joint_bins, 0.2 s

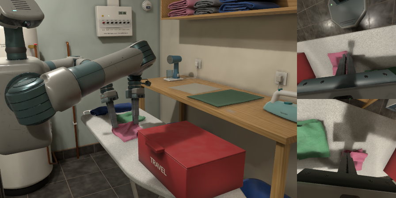R joints 105 -16 -115 67 -62 85 73, 552 146 919, -12 -24 -96, 3 -97 24, 3. L joints 89 52 -92 138 -96 70 -95, 442 147 920, 8 -31 -95, 3 95 -31, 5. Torso joints 666. Base. Camera 37 -1008 1369, 44 86 -25, 89 -46 -2

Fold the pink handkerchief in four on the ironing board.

126 127 128 126 128 127 127 2 126 129 126 128 125 128 128 0 127 128 128 128
